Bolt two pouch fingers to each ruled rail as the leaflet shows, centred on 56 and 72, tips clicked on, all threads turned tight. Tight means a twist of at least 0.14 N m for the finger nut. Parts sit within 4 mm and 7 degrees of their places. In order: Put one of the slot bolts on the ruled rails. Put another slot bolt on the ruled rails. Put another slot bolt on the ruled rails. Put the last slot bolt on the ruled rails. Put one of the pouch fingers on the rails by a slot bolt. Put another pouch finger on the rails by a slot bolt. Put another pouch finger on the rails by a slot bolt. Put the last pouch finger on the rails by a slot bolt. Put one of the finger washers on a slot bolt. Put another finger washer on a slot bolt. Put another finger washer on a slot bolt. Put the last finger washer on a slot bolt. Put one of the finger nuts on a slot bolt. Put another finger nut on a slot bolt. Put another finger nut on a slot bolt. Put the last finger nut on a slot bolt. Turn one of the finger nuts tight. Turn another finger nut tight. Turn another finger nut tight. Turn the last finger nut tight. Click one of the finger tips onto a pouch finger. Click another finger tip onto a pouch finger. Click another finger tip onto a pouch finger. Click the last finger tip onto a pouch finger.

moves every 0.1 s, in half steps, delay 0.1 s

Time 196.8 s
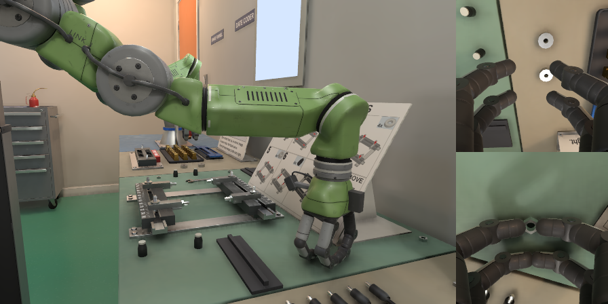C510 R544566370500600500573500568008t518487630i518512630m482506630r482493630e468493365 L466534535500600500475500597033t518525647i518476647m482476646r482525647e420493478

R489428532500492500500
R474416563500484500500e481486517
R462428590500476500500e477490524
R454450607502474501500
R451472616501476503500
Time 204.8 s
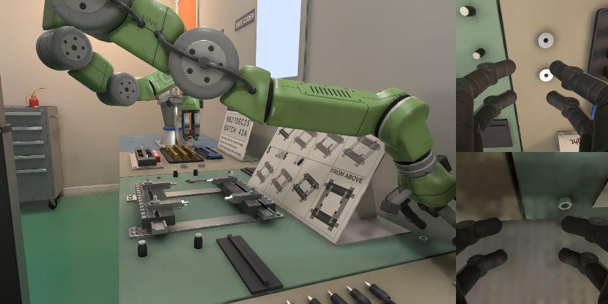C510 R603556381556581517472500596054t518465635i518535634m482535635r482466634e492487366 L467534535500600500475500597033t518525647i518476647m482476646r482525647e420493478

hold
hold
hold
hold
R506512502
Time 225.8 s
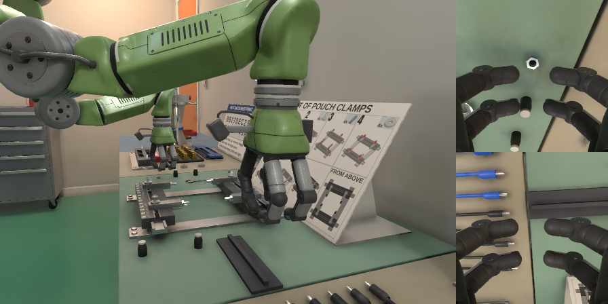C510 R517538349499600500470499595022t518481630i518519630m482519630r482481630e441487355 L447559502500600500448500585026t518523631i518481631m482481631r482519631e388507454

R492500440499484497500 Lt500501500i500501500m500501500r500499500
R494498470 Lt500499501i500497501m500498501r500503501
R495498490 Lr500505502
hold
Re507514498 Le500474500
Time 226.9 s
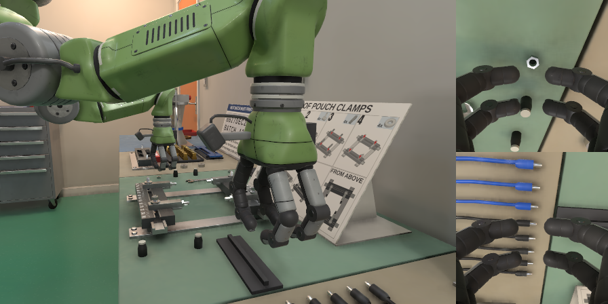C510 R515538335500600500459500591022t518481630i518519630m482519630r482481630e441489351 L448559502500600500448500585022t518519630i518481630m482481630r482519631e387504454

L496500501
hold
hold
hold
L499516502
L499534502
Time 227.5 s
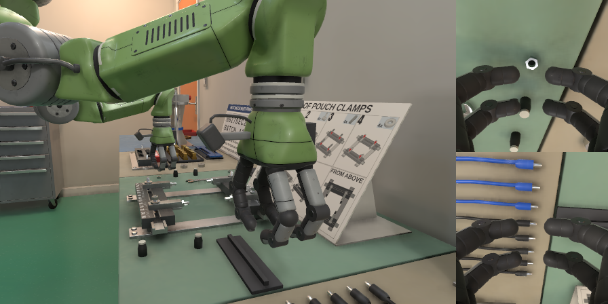C510 R515538335500600500459500591022t518481630i518519630m482519630r482481630e441489351 L447559502500600500448500585022t518519630i518481630m482481630r482519631e387504454

L498538499
L498530499
L498518499
hold
hold
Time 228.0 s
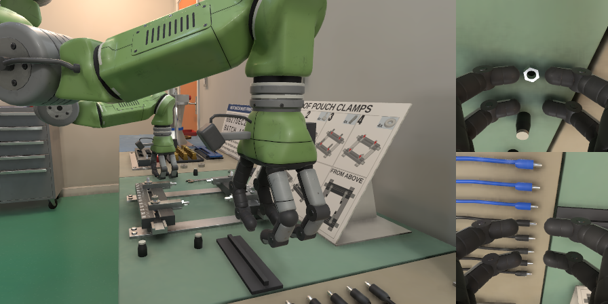C510 R515538335500600500459500591022t518481630i518519630m482519630r482481630e441489351 L447567502500600500448500585022t518519630i518481630m482481630r482519630e387506454

hold
Lt500496501i500502501m500502501r500498501
Lt500494500i500504500m500505500r500495500
Li500505500
Lt500497500i500505500m500505500r500495500
Lt500498500i500504500m500505500r500495500
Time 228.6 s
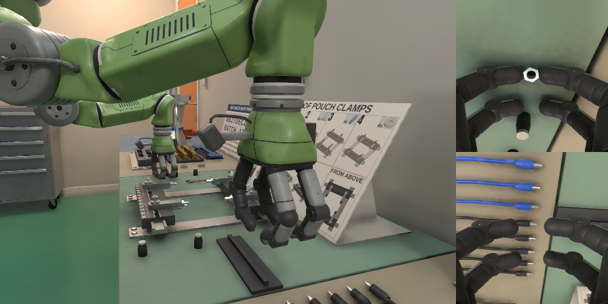C510 R515539335500600500459500591022t518481630i518519630m482519630r482481630e441489351 L447567502500600500448500585012t518513630i518485630m482485630r482515630e387506454

Lt500503500i500499500
Lm500505500r500495500
Lm500505500r500495500
Lt500501501i500499501
Lm500504501r500496501
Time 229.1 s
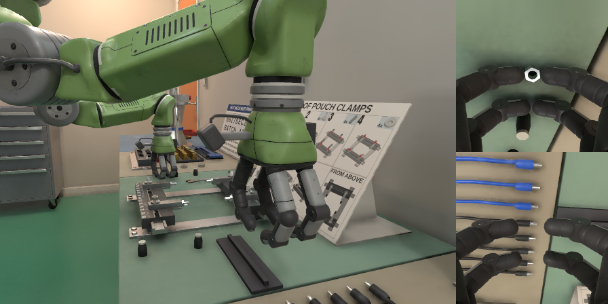C510 R515538335500600500459500591022t518481630i518519630m482519630r482481630e441489351 L448567502500600500448500585014t518515630i518485630m482491630r482509630e387506454

Lt500498500i500502500m500501499r500499499
Lt500495498i500505498m500504497r500496497
Li500506498m500505497r500495497
Lt500497499
hold
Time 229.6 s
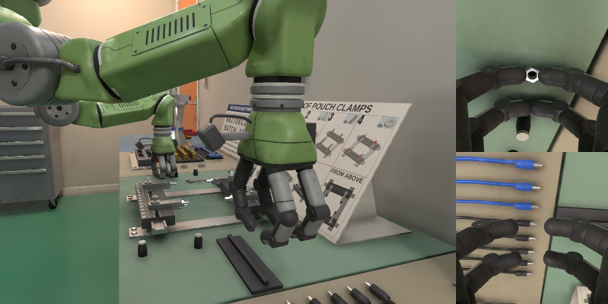C510 R515539335500600500459500591022t518481630i518519630m482519630r482481630e441489351 L447567502500600500448500585009t518513629i518487629m482494629r482506629e387506454

Lt500497500
hold
Lm500505498r500495498
L498496499
L499476497
L500456487t500497499i500505498
L506450447500506500500
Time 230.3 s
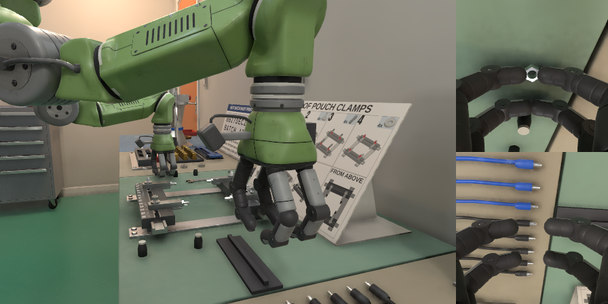C510 R515539335500600500459500591022t518481630i518519630m482519630r482481630e441489351 L447565502500600500448500585009t518512630i518487630m482494630r482506630e387505454

L514458401499510502500
L519464375500512500500
L521468370500514500500t500496498i500505498m500506497r500494497
L521470370498514499500
L520472371497514501500
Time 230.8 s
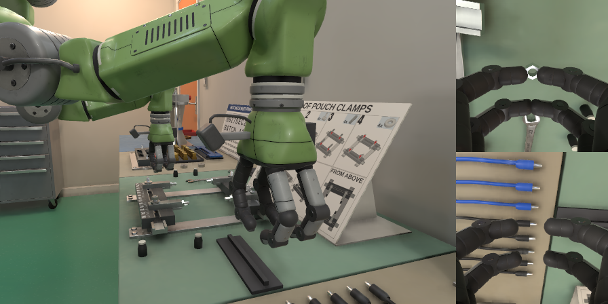C510 R515538335500600500459500591022t518481630i518519630m482519630r482481630e441489351 L452554475500600502456498590007t518511630i518488630m482494630r482506630e381504449

L519472375497514501500
L518474383496512499500
L514478407496510499500
L508484435498508499500
L504492465
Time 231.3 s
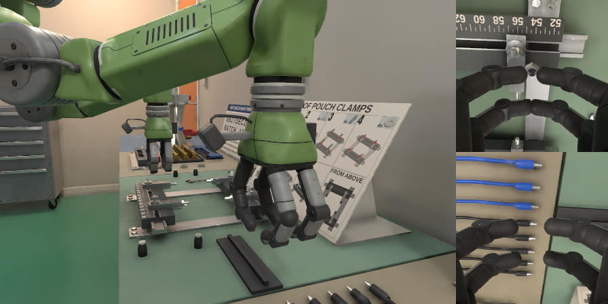C510 R515539335500600500459500591022t518481630i518519630m482519630r482481630e441489351 L457547446500600501466499594007t518511630i518488630m482494630r482506630e381503450

hold
hold
hold
L497498501498500499500
hold
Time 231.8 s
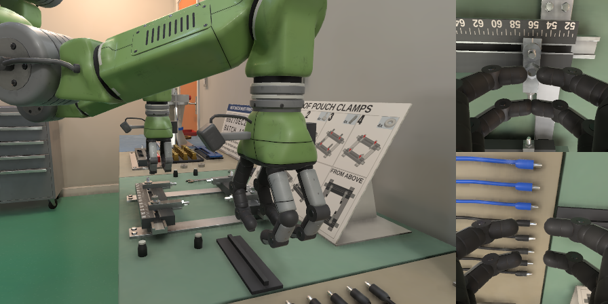C510 R515539335500600500459500591022t518481630i518519630m482519630r482481630e441489351 L457547444500600501467499594007t518511630i518488630m482494630r482506630e383503450

hold
hold
L490502499501500496500
L480504495501500492500
L480504495501500490500
L485502495
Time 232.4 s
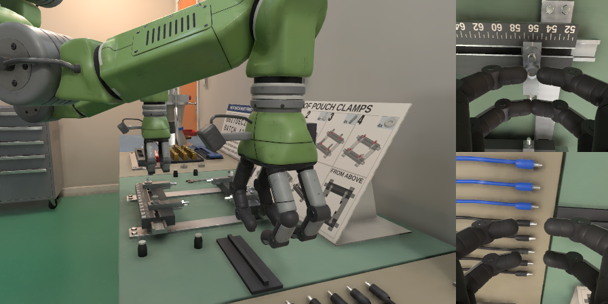C510 R515539335500600500459500591022t518481630i518519630m482519630r482481630e441489351 L456547443503600501467500594007t518511630i518488630m482494630r482506630e379503450

hold
hold
L501504503
L501510503
L501510503501500498500
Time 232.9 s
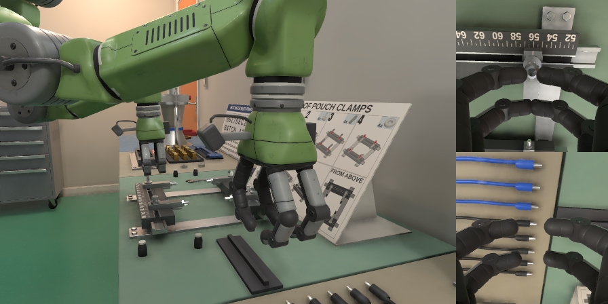C510 R515539335500600500459500591022t518481630i518519630m482519630r482481630e441489351 L454548443505600501467501594007t518511630i518488630m482494630r482506630e376504451

L497508501
hold
L498500499
hold
hold
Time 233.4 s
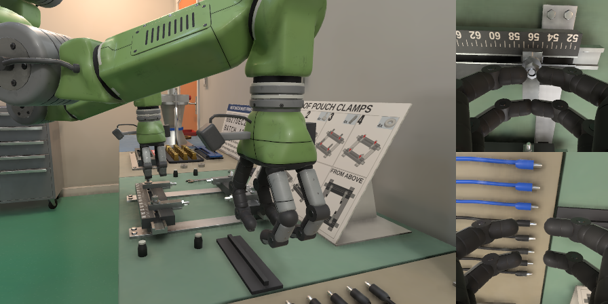C510 R515538335500600500459500591022t518481630i518519630m482519630r482481630e441489351 L455550443506600501467501594007t518511630i518488630m482494630r482506630e376504451

L497502501
L497506501
hold
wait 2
Lt500498499i500503499m500503499r500497499
Lt500501500i500501500m500501500r500499500
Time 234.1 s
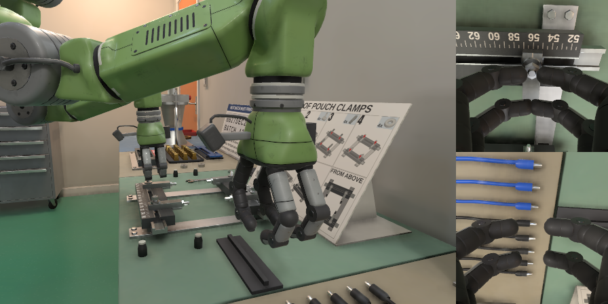C510 R515539335500600500459500591022t518481630i518519630m482519630r482481630e441489351 L455551443506600501467501594007t518511630i518488630m482494630r482506630e376505451

Li500499500m500499500r500501500
Lt500502500i500498500m500498499r500502499
Lt500503500i500497500m500498499r500502499
Lt500507500i500492500m500490500r500510500
Lm500489500r500511500
Li500496500
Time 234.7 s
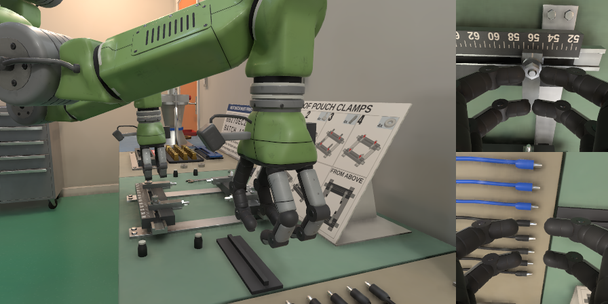C510 R515539335500600500459500591022t518481630i518519630m482519630r482481630e441489351 L454551443506600501467501594015t518515631i518485630m482490630r482510630e376505451

Lm500495500r500505500
hold
hold
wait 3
L500490500500502500500
L499472502500504500500
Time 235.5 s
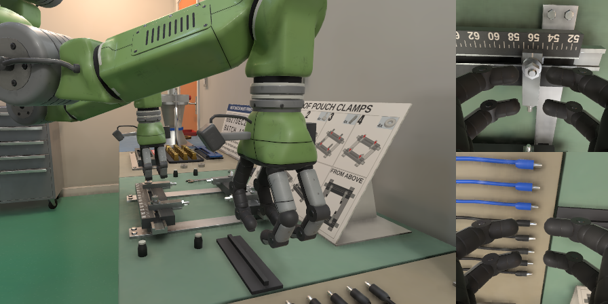C510 R515539335500600500459500591022t518481630i518519630m482519630r482481630e441489351 L454551443506600501467501594023t518519631i518480630m482481630r482519630e376505451

L510470514500518500500
L526486535502542501500
L539502550503562503500
L543510558504570501500
L543510558504572501500
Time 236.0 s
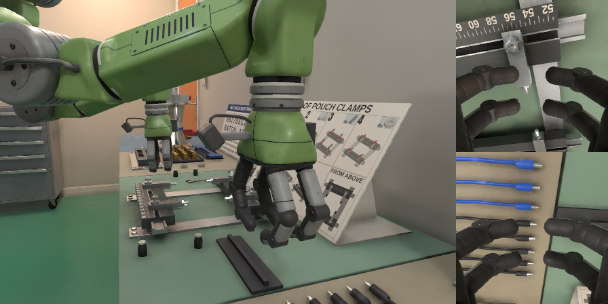C510 R515538335500600500459500591022t518481630i518519630m482519630r482481630e441489351 L458547447506600501487500599023t518519631i518480630m482481630r482519630e382503450

Re500502500 L539510557504574501500e540484506
L537510558504574501500
L536510560504572499500
L536510560504572499500
L536510560504572501500
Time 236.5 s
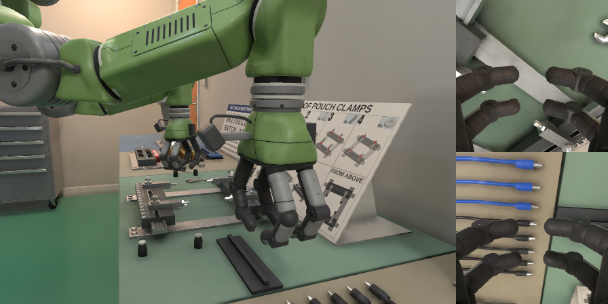C510 R515539335500600500459500591022t518481630i518519630m482519630r482481630e441489351 L471550464504600500556498583023t518519631i518480630m482481630r482519630e393500452

L533510561504574501500
L533510563503574499500
L532510565502572501500
L531510566502572501500
L531510566503574499500
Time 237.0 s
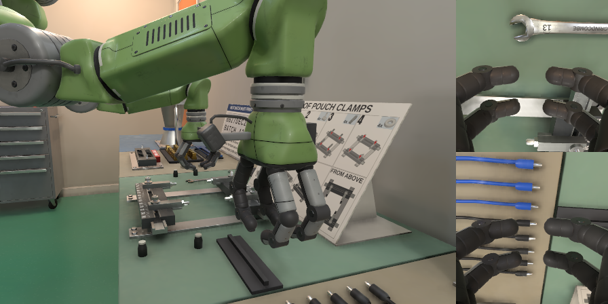C510 R515539335500600500459500591022t518481630i518519630m482519630r482481630e441489351 L480553480502600500595498531023t518519631i518480630m482481630r482519630e405496457

L531510566503574499500
L531508568502572501500
L532508571502572501500
L533508573503572499500
L533508573503572499500
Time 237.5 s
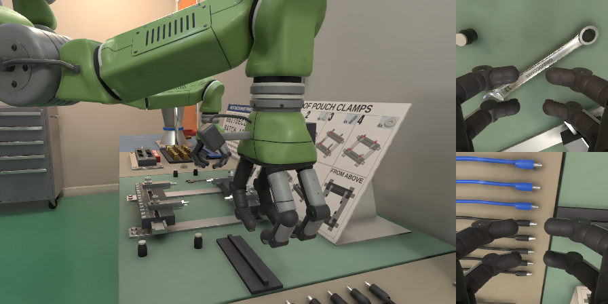C510 R515538335500600500459500591022t518481630i518519630m482519630r482481630e441489351 L488556496501600499596499472023t518519631i518480630m482481630r482519630e418491467

L533508573502572501500
L532508571502570501500
L528506563503560499500
L521504548501546498500
L513502530501528498500
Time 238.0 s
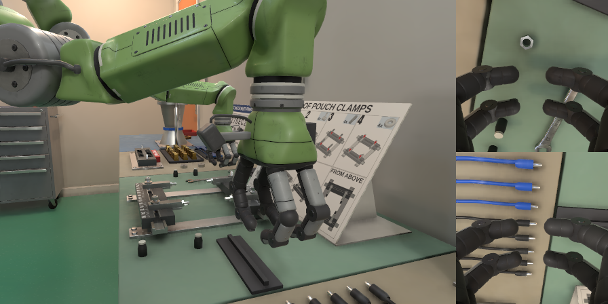C510 R515539335500600500459500591022t518481630i518519630m482519630r482481630e440489351 L498559517500600500556500417023t518519631i518480630m482481630r482519630e432481479

hold
hold
L499496497500500500500
hold
L498498499
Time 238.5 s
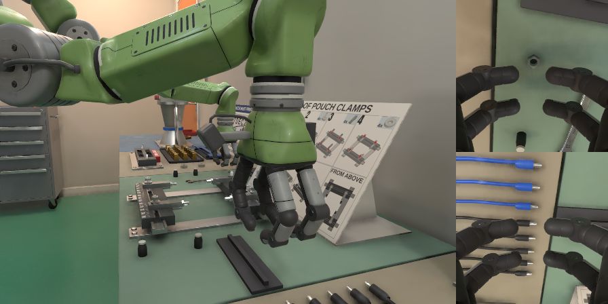C510 R515538335500600500459500591022t518481630i518519630m482519630r482481630e440489351 L500559521500600500546500411023t518519631i518480630m482481630r482519630e435478482

hold
hold
hold
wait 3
L498496499
hold
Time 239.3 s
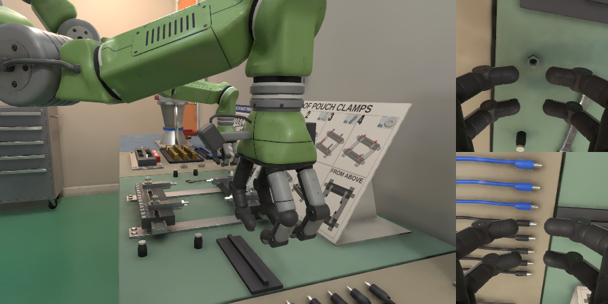C510 R515538335500600500459500591022t518481630i518519630m482519630r482481630e440489351 L500559521500600500546500411023t518519631i518480630m482481630r482519630e435477482

hold
hold
L496516499
L497534497
L497538497
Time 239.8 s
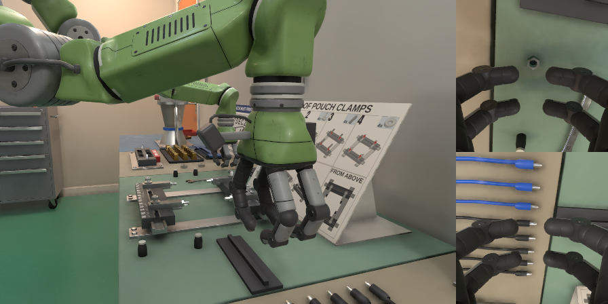C510 R515538335500600500459500591022t518481630i518519630m482519630r482481630e440489351 L500561521500600500546500411023t518519631i518480630m482481630r482519630e436478482

L498530499
L498518499
hold
hold
Li500500501
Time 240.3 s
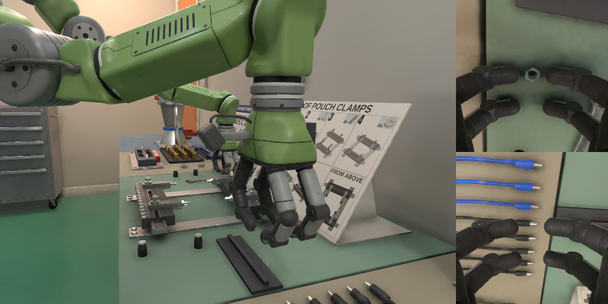C510 R515538335500600500459500591022t518481630i518519630m482519630r482481630e440489351 L500567521500600500546500411022t518519630i518481630m482481630r482519630e438478483

Lt500496501i500502501m500502501r500498501
Lt500494501i500504501m500504501r500496501
Lt500495500i500505500m500505500r500495500
Lt500497500i500505500m500505500r500495500
Lt500498500i500505500m500505500r500495500
Lt500498500i500505500m500505500r500495500
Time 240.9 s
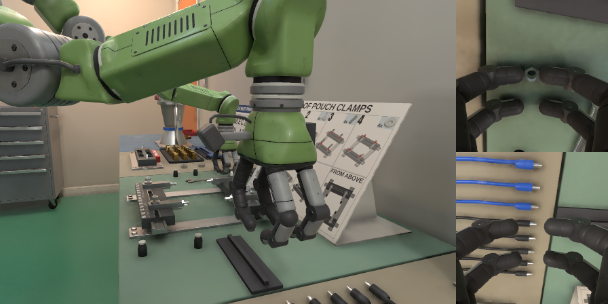C510 R515539335500600500459500591022t518481630i518519630m482519630r482481630e440489351 L500567521500600500546500411013t518514630i518485630m482485630r482515631e437478483

Lt500502500i500499500m500505500r500495500
Li500499500m500505500r500495500
Lm500505500r500495500
Lm500505500r500495500
Lt500498499i500503499m500502499r500498499
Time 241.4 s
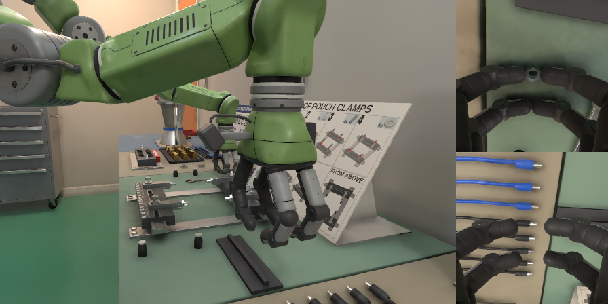C510 R515538335500600500459500591022t518481630i518519630m482519630r482481630e441489351 L500567521500600500546500411012t518515630i518487630m482492630r482507630e437478483

Lt500495498i500506497m500504497r500496497
hold
Lt500496499i500505498m500504498r500496498
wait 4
L498496499
L498476499
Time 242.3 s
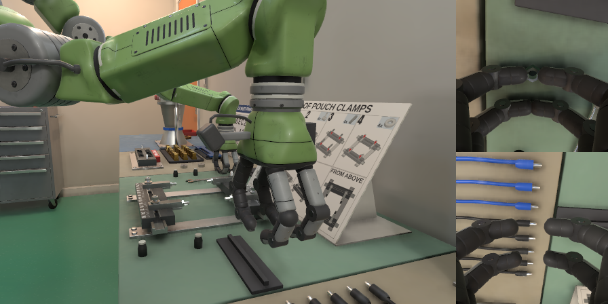C510 R515538335500600500459500591022t518481630i518519630m482519630r482481630e440489351 L500567521500600500546500411009t518512630i518488630m482494630r482506630e437478483

L498452493500502500500
L494428468500504500500
L493418436500506500500
L492428408500506500500
L495446390500506500500
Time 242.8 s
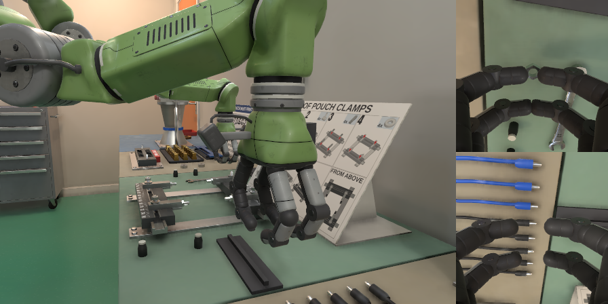C510 R515538336500600500459500591022t518481630i518519630m482519630r482481630e440489351 L499554514500600500543500410008t518512630i518489630m482494630r482506630e432480477

L494470379499506502500
L494488375499508502500
L494498375499508502500
L493500376499506502500
L493500383497506501500
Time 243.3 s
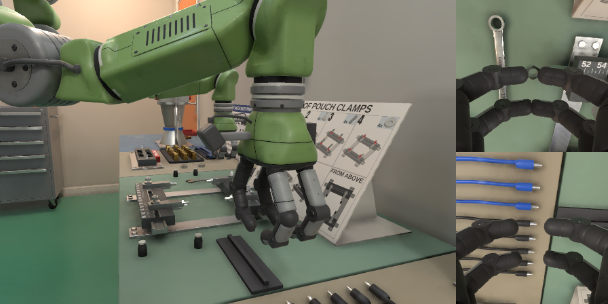C510 R515539335500600500459500591022t518481630i518519630m482519630r482481630e441489351 L498546484500600501538501407008t518512630i518489630m482494630r482506630e424484462

L492500391498506499500
L494500415498506499500
L496500441
L498498470
hold
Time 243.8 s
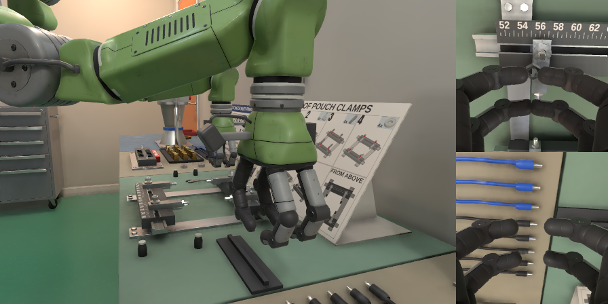C510 R515539335500600500459500591022t518481630i518519630m482519630r482481630e441489351 L497546459500600501533501406008t518512630i518489630m482494630r482506630e420487453

hold
hold
hold
hold
hold
hold
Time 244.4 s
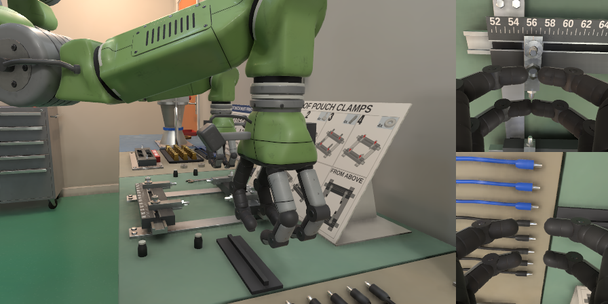C510 R515539335500600500459500591022t518481630i518519630m482519630r482481630e441489351 L497547457500600500533500406008t518512630i518489630m482494630r482506630e420487452

L497500501
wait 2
Lt500496498i500505499m500505498r500495498
hold
L499500502
L507502505497500497500
L514506509495500496500
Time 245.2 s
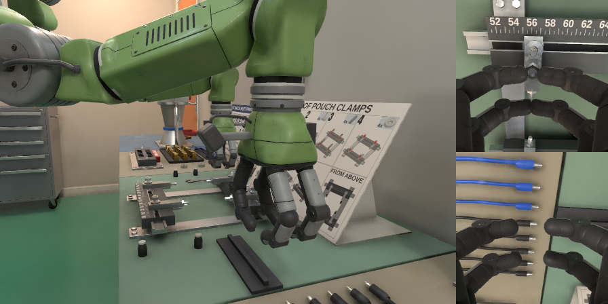C510 R515539335500600500459500591022t518481630i518519630m482519630r482481630e441489351 L497547457500600500533500406007t518512630i518488631m482494630r482506630e420487452

L516506510495500496500
L511504506495500496500
hold
L499500502i500506496
L497502501
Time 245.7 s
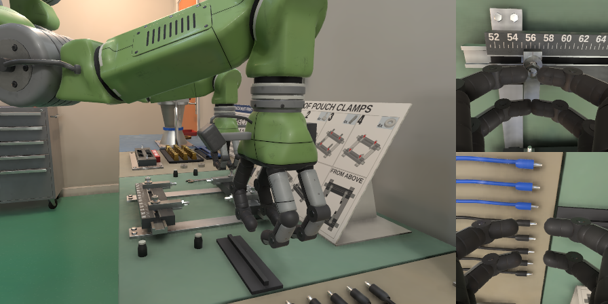C510 R515539335500600500459500591022t518481630i518519630m482519630r482481630e441489351 L501548459503600496533496406007t518512630i518488631m482494630r482506630e422487454

L496506499
L496508499
L496508499
L497504501
hold
